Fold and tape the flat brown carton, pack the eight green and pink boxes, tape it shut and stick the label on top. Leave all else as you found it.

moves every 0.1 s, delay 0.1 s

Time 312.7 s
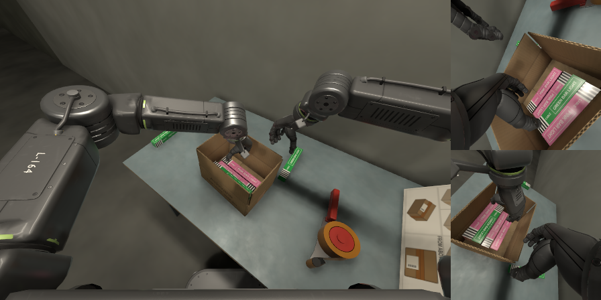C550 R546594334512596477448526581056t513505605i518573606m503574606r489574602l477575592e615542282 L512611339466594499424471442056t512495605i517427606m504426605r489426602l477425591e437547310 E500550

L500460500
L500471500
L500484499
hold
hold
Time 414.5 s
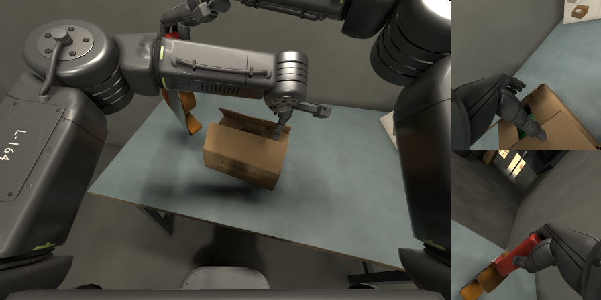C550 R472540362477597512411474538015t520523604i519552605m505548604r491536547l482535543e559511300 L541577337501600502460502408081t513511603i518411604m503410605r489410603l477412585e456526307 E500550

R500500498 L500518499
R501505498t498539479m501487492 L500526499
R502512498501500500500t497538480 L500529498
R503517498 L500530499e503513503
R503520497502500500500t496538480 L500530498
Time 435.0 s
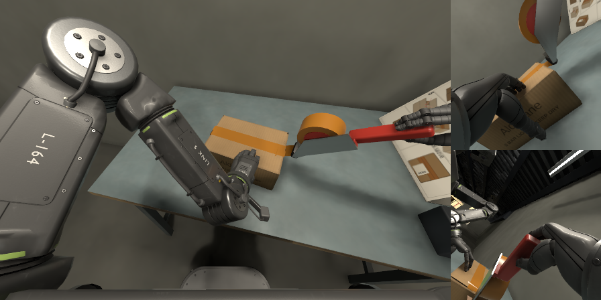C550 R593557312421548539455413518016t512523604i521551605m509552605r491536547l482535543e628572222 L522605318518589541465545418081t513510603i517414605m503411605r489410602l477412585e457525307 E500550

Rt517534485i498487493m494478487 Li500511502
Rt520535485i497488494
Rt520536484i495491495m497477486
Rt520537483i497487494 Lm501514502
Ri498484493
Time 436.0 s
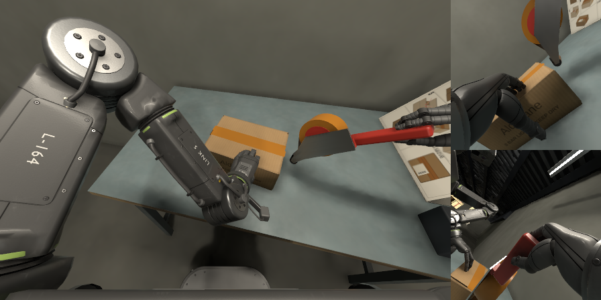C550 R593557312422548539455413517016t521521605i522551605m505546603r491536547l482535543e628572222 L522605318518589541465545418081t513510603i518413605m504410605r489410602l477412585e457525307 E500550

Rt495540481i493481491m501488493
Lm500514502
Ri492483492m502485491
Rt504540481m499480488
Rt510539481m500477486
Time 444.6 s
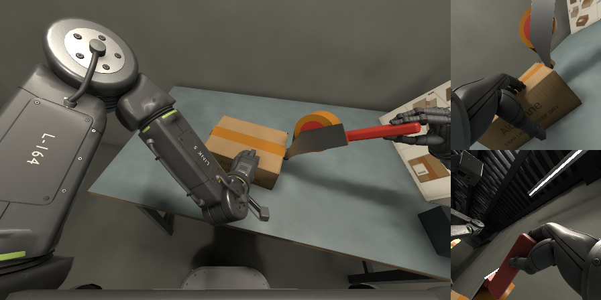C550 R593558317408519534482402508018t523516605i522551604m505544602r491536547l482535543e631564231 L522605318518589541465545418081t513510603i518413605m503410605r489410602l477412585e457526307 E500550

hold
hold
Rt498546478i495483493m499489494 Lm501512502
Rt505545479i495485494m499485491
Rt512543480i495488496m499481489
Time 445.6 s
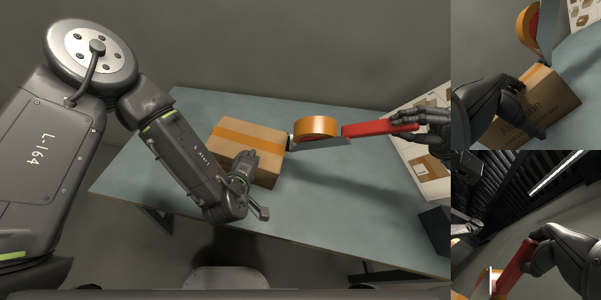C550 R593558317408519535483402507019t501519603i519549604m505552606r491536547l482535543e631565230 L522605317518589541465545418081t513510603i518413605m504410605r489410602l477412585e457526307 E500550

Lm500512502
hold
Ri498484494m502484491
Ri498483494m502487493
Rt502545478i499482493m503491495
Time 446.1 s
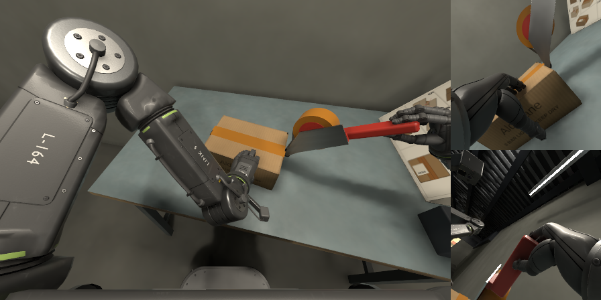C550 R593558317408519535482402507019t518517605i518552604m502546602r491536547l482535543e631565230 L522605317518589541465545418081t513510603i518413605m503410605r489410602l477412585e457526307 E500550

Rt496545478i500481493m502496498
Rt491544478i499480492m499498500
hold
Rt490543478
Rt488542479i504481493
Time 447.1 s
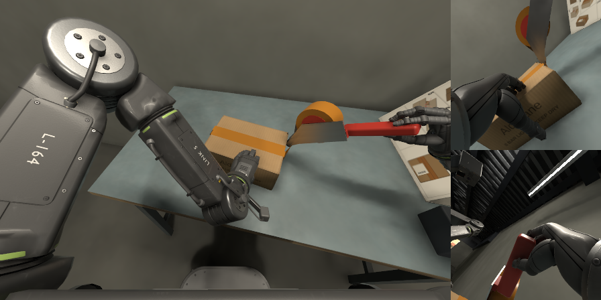C550 R593558317408519534483402508019t514519604i523552605m504549605r491536547l482535543e631565230 L522605318518589541465545418081t513510603i517413605m503410605r489410602l477412585e457526307 E500550

Lm501512502
Rt504541480m501484491
Rt509540481i496485494m500482490
Rt517538482
Rt524534484i498495498
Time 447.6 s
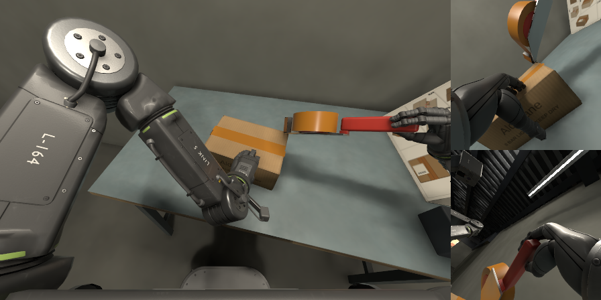C550 R593558317408517534484402507007t493528599i520543602m510553606r491536547l482535543e631565230 L522605317518589541465545418081t513510603i518413605m504410605r489410602l477412585e457526307 E500550

Rt524536484i497489495m494479488
hold
Li499511502
hold
hold
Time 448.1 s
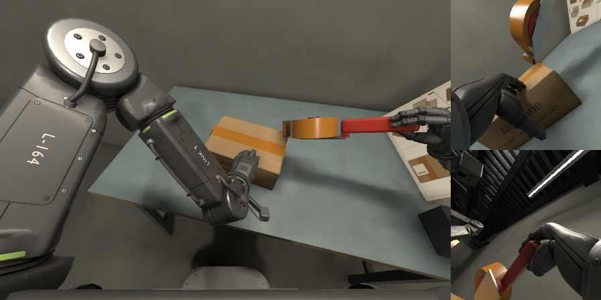C550 R593558317408517534484402507007t492528600i518543602m508552606r492536547l482535543e631565231 L522605317518589541465545418081t513510603i517413605m503410605r489410602l477412585e457526307 E500550

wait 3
R498498497500501499500
R497498495500501497500
R496497493499502493500e499500488
R495497491499503490500e499497485
R495497490498504488500i498487494m495477488e499495483
R496497490498504488500
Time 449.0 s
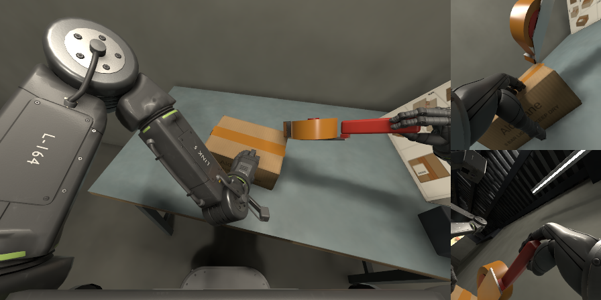C550 R592558315410525536476403509007t492529600i518543602m509553606r492536547l482535543e630565227 L522605317518589541465545418081t513510603i517413605m503410605r489410602l477412585e457526307 E500550

R496498492498503490500
R497498493499502493500
R498498496500501496500t525538482i497487494m495477487
hold
R499498499 Li500511503
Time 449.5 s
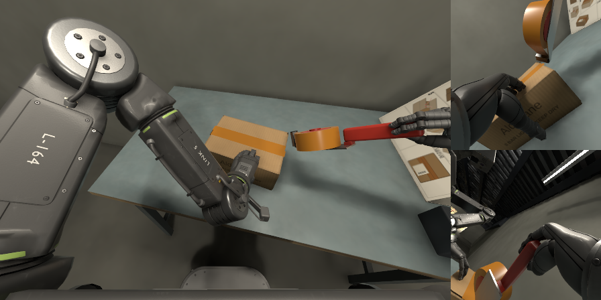C550 R591558312417540539462408513006t492528600i519541602m509552607r492536547l482535543e630564222 L522605317518589541465545418081t513510603i517413605m503410605r489410602l477412585e457526307 E500550

Rt525539482m495476486
hold
Lm500512502
hold
R498498499
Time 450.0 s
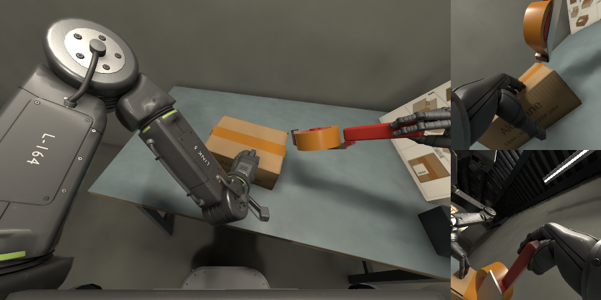C550 R591558312417540539462409513005t491528600i520539602m508552607r492536547l482535543e630564222 L522605317518589541465545418081t513510603i518413605m503410605r489410602l477412585e457526307 E500550

hold
R498498498
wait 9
Lm501512502
hold
hold
hold
hold
hold
hold
hold
Lm500512501
hold
hold
hold
hold
hold
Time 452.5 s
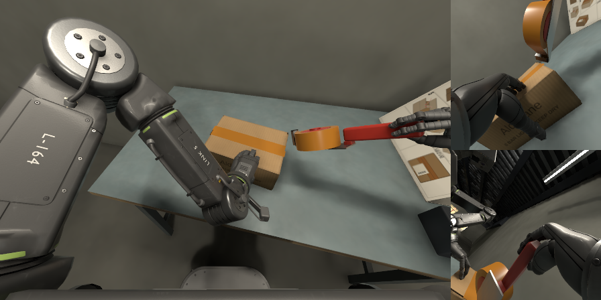C550 R591558312417540539462409513005t491528600i520539602m508552607r492536547l482535543e630564221 L522605317518589541465545418081t513510603i518413605m503410605r489410602l477412585e457526307 E500550

hold
hold
Lm501512502
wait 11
R497494500500500498500
R494489501498500495500
R491483503497500491500
R488478504495500488500 L498504498
R487474504494500485500 L495496497
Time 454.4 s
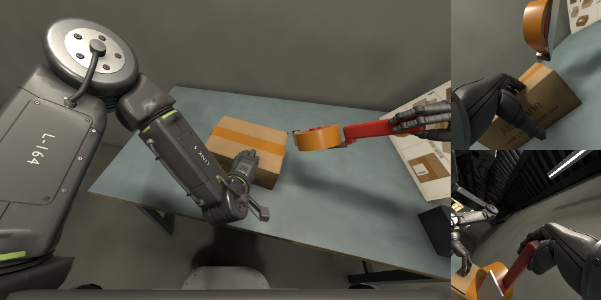C550 R589555312421548537454413516005t491528600i520539602m508552607r492536547l482535543e630563222 L522605317518589541465545418081t513510603i518413605m503410605r489410602l477412585e457526307 E500550

R486472505494500484500 L490486496497501501500
R484472505494501483500 L482474500497503501500e471473490
R483472507494501483500 L474466508498506502500m499503500e453466485
R481474511494501483500 L468471521498512503500i500492498m499492499e430478484
R480476516494500483500 L465482534497518504500i500488497m499490498e416495482
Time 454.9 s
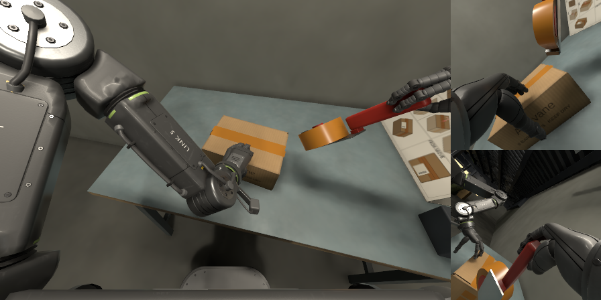C550 R583544315437572530433430525005t491529600i520540602m508552607r492536547l482535543e632556228 L516596318518591538460542418075t513510603i517424607m504421607r489410602l477412585e448518304 E500550

R479478520494500483500 L462492543496521504500i500489497m500491499
R478479520494500483500 L462495547496523504500
R479480519494501483500 L462496547497523504500m500498500
R481481517495501484500 L462496547497523504500
R484484514496501487500 L461496547496523504500
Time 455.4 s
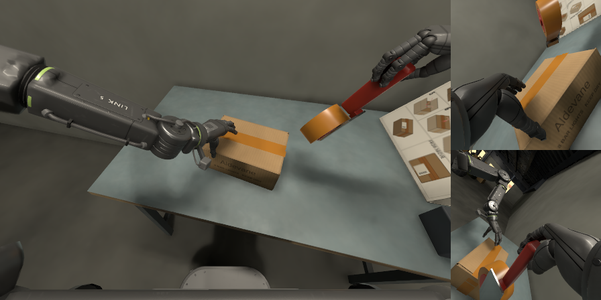C550 R575536324459589521417454532005t491529600i520540602m508553607r492536547l482535543e632544245 L500593337522594526433534434081t513510603i517411604m503410606r489410602l477412585e417516295 E500550

R488488510497500491500 L461497547496523504500
R493492505498500495500 L462496547496523504500
L463496546497523504500e503517511
L464496544497522504500e503529517
L465497542497521504500e505538520
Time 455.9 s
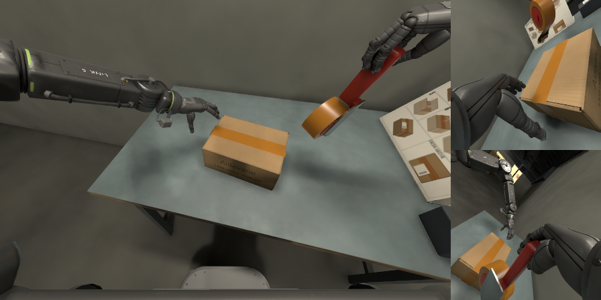C550 R572533327469594517413465534005t491529600i520540602m508553607r492536547l482535543e629537254 L484591358523596513412526460081t513510603i517411604m503410606r489410602l477412585e413518293 E500550

L470499534497517504500e508537519
R498499499501500500500 L477499525498512503500e510530516
L486499514499506502500e508518510
R499498498 Le504510505
hold
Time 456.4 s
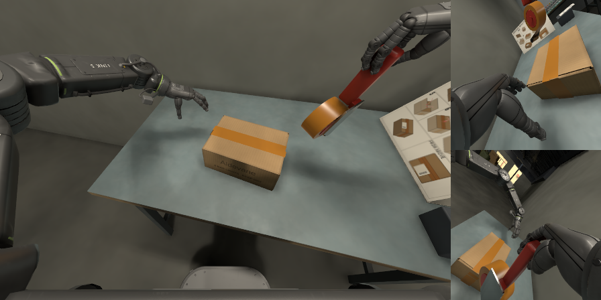C550 R572533327469593517413465534005t491529600i520540602m508553607r492536547l482535543e629537254 L474591371520598505405521478081t513510603i517411604m503410606r489410602l477412585e416531300 E500550

L499499499500500500500
hold
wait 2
R499498498
hold
hold
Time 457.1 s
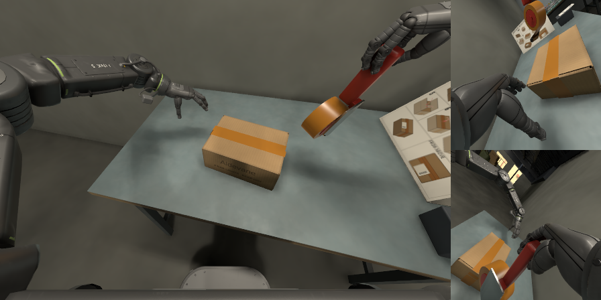C550 R572533327469593517413465534005t491529600i520540602m508553607r492536547l482535543e629537254 L474591371520598504405521479081t513510603i517411604m503410606r489410602l477412585e416532300 E500550

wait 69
L499498498
Re500495501 L499496498e502498501
R499499498e500493500 L499494498e502495501
Re501492499 L500491499e502492502
R499499498501500499500 L500488499e502491502
Re501490498 L499486499e502488501
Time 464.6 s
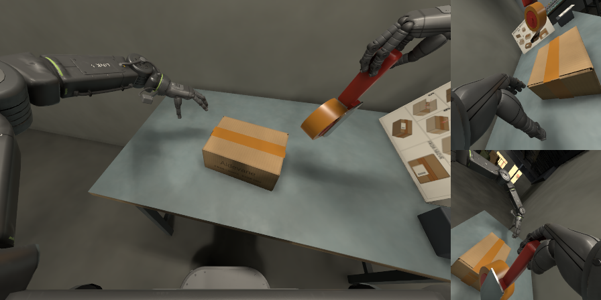C550 R572535327469593517413465534005t491529600i520540602m508553607r492536547l482535543e629538253 L474591371520598504405521479081t513510603i517411604m503410606r489410602l477412585e416532300 E500550

Re502488497 L499484498e502486501
Re501485496 L499481498e501483501
Re502485496 L499479499e501481501
R500499498500500500500e502485496 L499477499e502479501
Re502484496 L499475499e502478501
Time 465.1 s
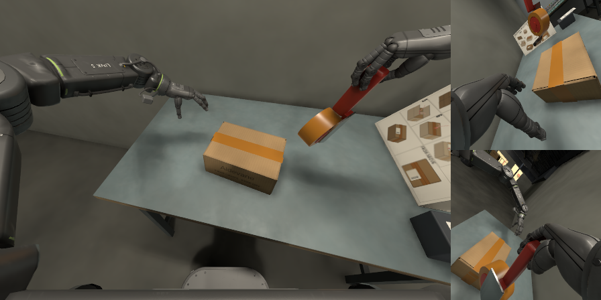C550 R572542327470594518412465534005t491529600i520540602m508553607r492536547l482535543e630540251 L474591371520598504405521479081t513510603i517411604m503410606r489410602l477412585e416532300 E500550

Re502483496 L499474498e502477501
Rt525539481i495488494m495474485e501483496 L499473498e501477501
Re501482497 L499473498e501476501
Re501481496 L499472499e502475501
Re501480496 L499472499e502475501
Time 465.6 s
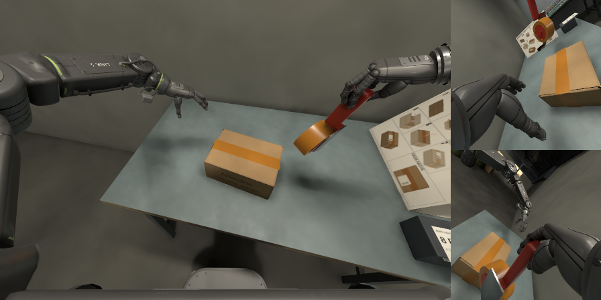C550 R572553327470594517412466534004t491529600i520540603m508553607r492536547l482535543e631544248 L474590371520598504405521479081t513510603i517411604m503410606r489410602l477412585e416531300 E500550

Re501480497 L499472499e502475501
Re501479497 L499472498e501475501
Re501478498 L499473498e501475501
R499497499e501477498 L499474498e502475501
Re500478499 L499475499e502477502
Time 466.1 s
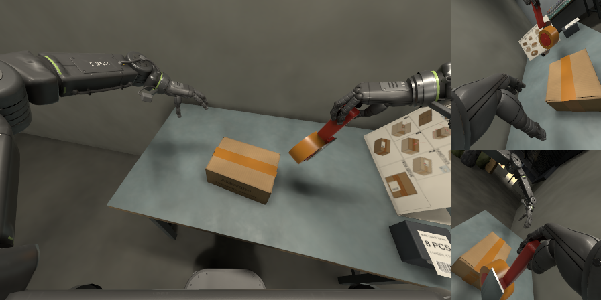C550 R572564327470594517412465534004t491529600i520540603m508553607r492536547l482535543e631547246 L474590371520598504405521479081t513510603i517411604m503410606r489410602l477412585e416531300 E500550

Re500478499 L499476499e502478502
Re500478499 L499479499e502479502
Re500480499 L499481498e502481502
R499497498e500484500 L499483498e502484501
Re500487501 L499485498e501487501
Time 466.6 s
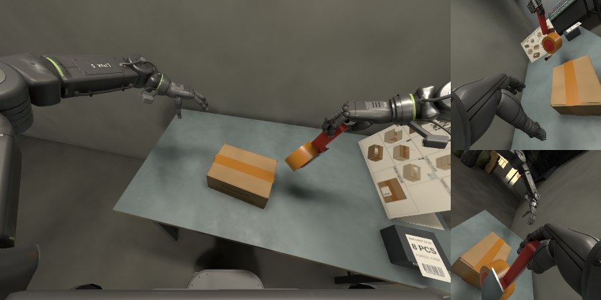C550 R572575327470594517412465534004t491529600i520540603m508553607r492536547l482535543e632548245 L474591371520598504405521479081t513510603i517411604m503410606r489410602l477412585e416532300 E500550

Re500489501 L499487499e501489501
L499489499e501493501
L498492498e501495501
Le502498502
hold
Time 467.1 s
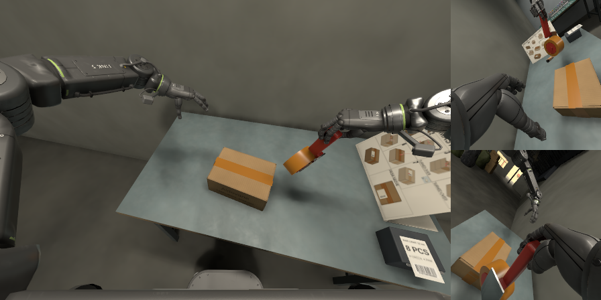C550 R572581327470594517412465534004t491529600i520540603m508553607r492536547l482535543e632549244 L474591371520598504405521479081t513510603i517411604m503410606r489410602l477412585e416532300 E500550

hold
L499499499
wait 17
L499499498
hold
hold
hold
hold
hold
hold
hold
hold
hold
hold
hold
hold
hold
R505501502500503500500
R512506507500507501500
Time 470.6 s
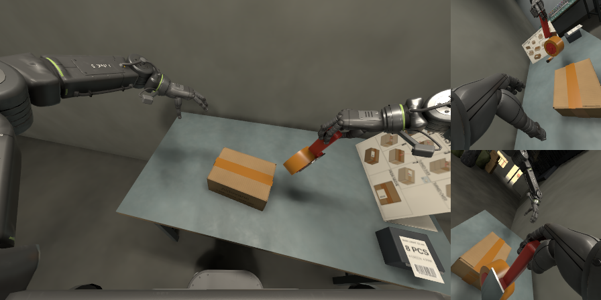C550 R572581327470594517412466534004t491529600i520540603m508553607r492536547l482535543e632549244 L474591371520598504405521479081t513510603i517411604m503410606r489410602l477412585e416532300 E500550

R522513515500511503500
R529518520500515505500
R535522524499518505500
R538524526499520505500
R540525528499521505500
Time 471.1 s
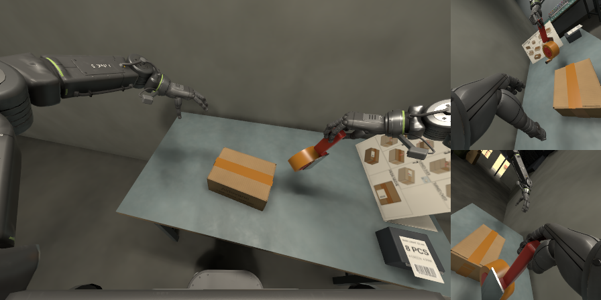C550 R582587334468592521421462549004t491530600i520540603m508553607r492536547l482535543e632550244 L474591371520598504405521479081t513510603i517411604m503410606r489410602l477412585e416532300 E500550

R540525528499521506500
R539523527499520506500
R535521524499519505500
R528517519499516503500
R520512513500512502500
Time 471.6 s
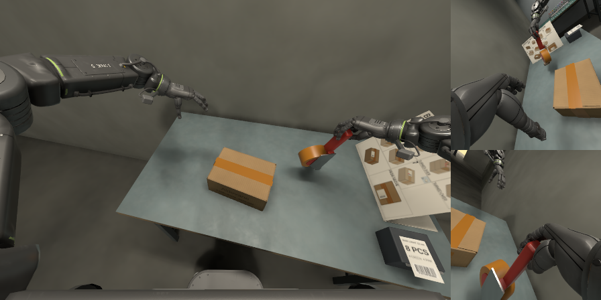C550 R599599347467590527443458571004t491530600i520540603m508553607r492536547l482535543e631551248 L474591371520598504405521479081t513510603i517411604m503410606r489410602l477412585e416532300 E500550

R511505507
hold
R500498500501501500500
hold
hold
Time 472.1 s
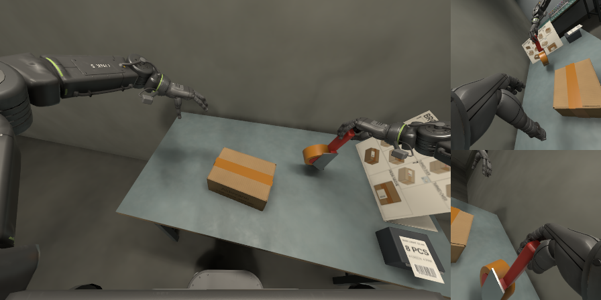C550 R605602351468590530452457576004t491529600i520540603m508553607r492536547l482535543e631552250 L474591371520598504405521479081t513510603i517411604m503410606r489410602l477412585e416532300 E500550

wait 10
R499499498
R499501498
R499503498
R499503499
R499504499
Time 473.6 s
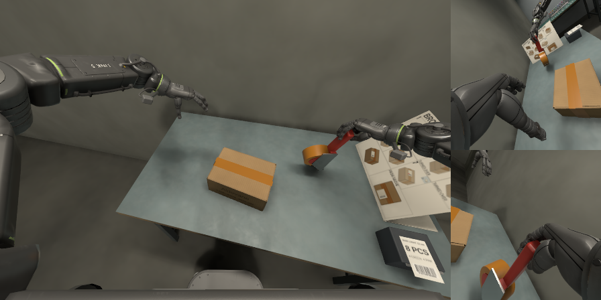C550 R605603351468590530452457576004t491529600i520540603m508553607r492536547l482535543e631552250 L474591371520598504405521479081t513510603i517411604m503410606r489410602l477412585e416532300 E500550

R499504498
R498504498
R498504498
R498504499
R499504499
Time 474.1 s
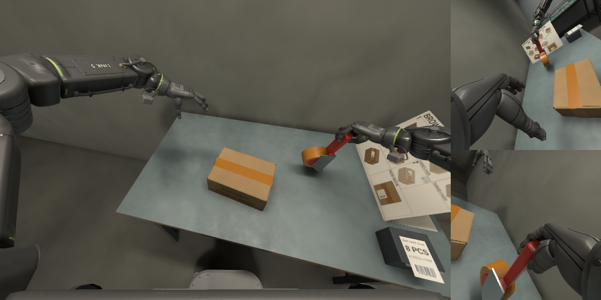C550 R605606351468590530452457576004t491530600i520540603m508553607r492536547l482535543e630553251 L474591371520598504405521479081t513510603i517411604m503410606r489410602l477412585e416532300 E500550

R499504498
R499504498
R499502498
hold
R499498499
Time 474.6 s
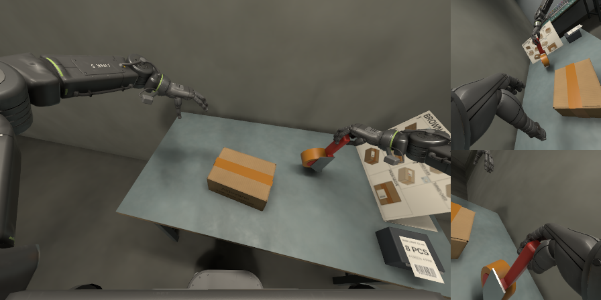C550 R605609351468590531452457576004t491530600i520540603m508553607r492536547l482535543e630553252 L474591371520598504405521479081t513510603i517411604m503410606r489410602l477412585e416532300 E500550

hold
hold
hold
hold
hold
hold
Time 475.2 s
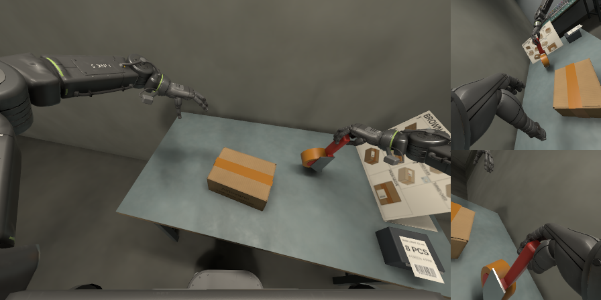C550 R605609351468590531452457576004t491530600i520540603m508553607r492536547l482535543e630553252 L474591371520598504405521479081t513510603i517411604m503410606r489410602l477412585e416532300 E500550

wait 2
R498498494501498502500
R498499488502495504500
R496501478505492506500
R494504470507489507500
R492509463508486507500
R492512461508484506500
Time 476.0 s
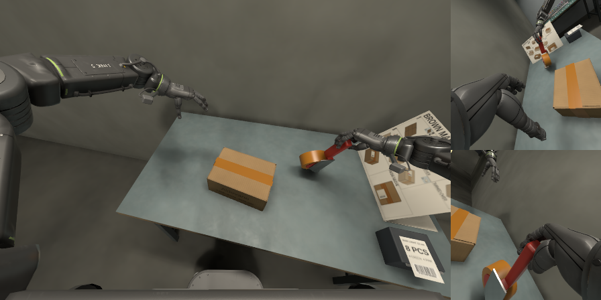C550 R604609345461587532448451570003t490530599i520539602m508553607r492536547l482535543e631554248 L474591371520598504405521479081t513510603i517411604m503410606r489410602l477412585e416532300 E500550

R492516460508483506500
R491519461507483505500
R491522462506483504500
R491524463504482503500
R491527465503482501500
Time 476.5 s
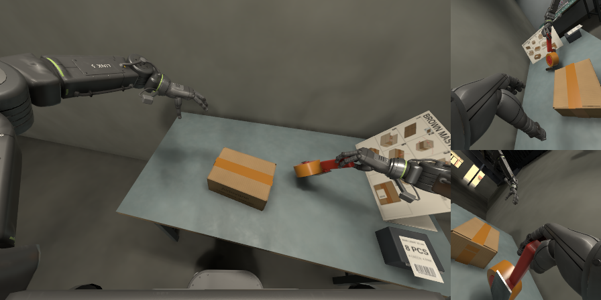C550 R600616329448579532437439548000t487532598i520538601m507552607r492537547l482535543e632555244 L474591371520598504405521479081t513510603i517411604m503410606r489410602l477412585e416532301 E500550

R491529466502481501500
R491531468502481500500
R490533469501481499500t532534487i496490496m497476487
R491535470500482497500
R491536471498482496500
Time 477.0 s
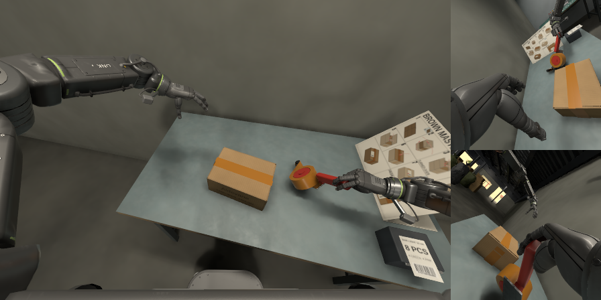C550 R597627315443578526426438525000t482535594i520539602m506550606r492537547l482535543e631558246 L474591371520598504405521479081t513510603i517411604m503410606r489410602l477412585e416532301 E500550

R491537474497483495500i494485492
R491538476497483494500
R491540478496484493500e492515524
R492540480496484491500
R494539482496486490500
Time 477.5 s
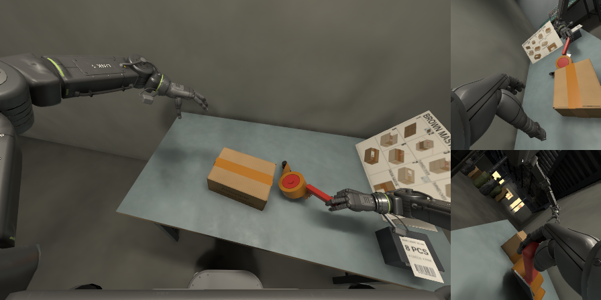C550 R594643303446582518417445504000t481538593i521540603m506550606r492536546l482535543e629563252 L474591371520598504405521479081t513510603i517411604m503410606r489410602l477412585e416532301 E500550

R494538484496487490500
R495535487497489490500t533531488i495486493m497476486
R495532491497491490500
R496526494497493491500
R496522495497494492500i495483491m497477486
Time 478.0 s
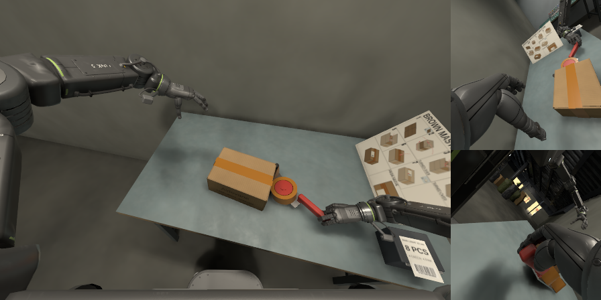C550 R593660297457590510410457491000t481536594i520541604m506548607r491536547l482535543e626569258 L474591371520598504405521479081t513510603i517411604m503410606r489410602l477412585e416532301 E500550

R497516496497495494500
R497513497497495495500t526528493i496485493m497481490
Rt508510500i498494498m499492497
R498504498t499500499i499499499m499499499
Rt499500498i499500499m499500499
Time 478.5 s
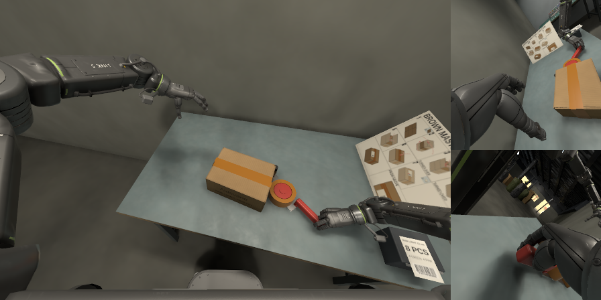C550 R593667296463593506407464487001t483534596i521545606m508550608r491536547l482535543e624572261 L474591371520598504405521479081t513510603i517411604m503410606r489410602l477412585e416532300 E500550

Rt500500499i499501499m499501499
Ri499501499m500502499
Rt510496505i500505500m499503499r500499502l500499502
Rt520490508i501512500m499507498r500499503l500499503
Rt528484507i501519499m499510498r500498506l501498503
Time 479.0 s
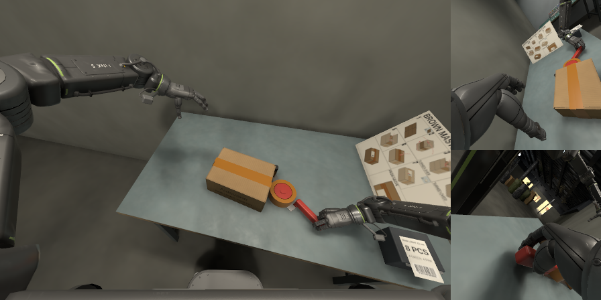C550 R592668295464593504407465486006t481531595i519547605m507553607r491536547l482535543e624572262 L474591371520598504405521479081t513510603i517411604m503410606r489410602l477412585e416532300 E500550

Rt526480504i500519500m499515499l501499504
Rt517483501i499513500r500500503
Rt504492501r500500502l500500503
Rr500500502
Rt497501501
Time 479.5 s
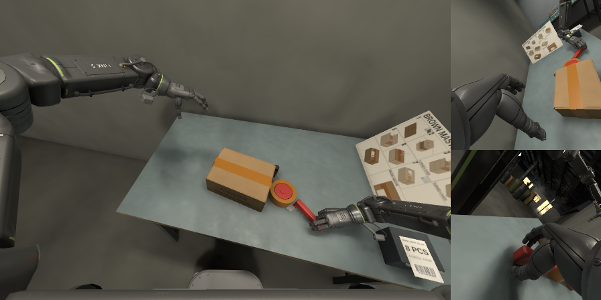C550 R592668296464593504407465486050t515507604i520570605m505570605r492534554l482533549e624572262 L474591371520598504405521479081t513510603i517411604m503410606r489410602l477412585e416532300 E500550

Rt499501500
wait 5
R500497499
R501490499
R501482499
R502475499
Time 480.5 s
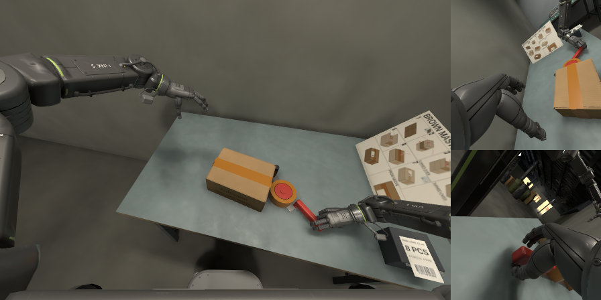C550 R593666295464593504407465486050t513508604i519570605m505570605r492534555l482533550e624572261 L474591371520598504405521479081t513510603i517411604m503410606r489410602l477412585e416532300 E500550

R502471498
R502468498
R502466499
R502460499
R502453499
